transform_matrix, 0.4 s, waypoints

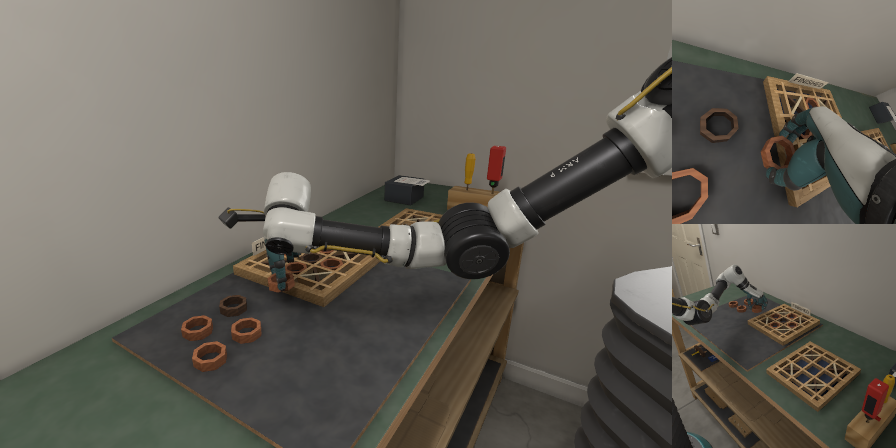R 534 -519 69, -1 3 -100, 10 -99 -3, 49, tips 17 14 125, 20 79 126, 3 78 125, -10 40 66, -21 39 59. Base. Camera 562 221 469, -19 -91 -36, -98 21 -2
matrix: 0.995 0.095 -0.012 0.534 0.095 -0.995 0.032 -0.519 -0.009 -0.033 -0.999 0.069; gripper: 0.049; thumb: 0.017 0.014 0.125; index: 0.020 0.079 0.126; middle: 0.003 0.078 0.125; ring: -0.010 0.040 0.066; little: -0.021 0.039 0.059
base: 0.000 0.000 0.000

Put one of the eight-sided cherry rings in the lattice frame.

matrix: 0.981 0.190 -0.027 0.523 0.191 -0.980 0.060 -0.553 -0.015 -0.064 -0.998 0.071; gripper: 0.035; thumb: 0.017 0.024 0.124; index: 0.021 0.075 0.125; middle: 0.004 0.072 0.124; little: -0.021 0.040 0.059
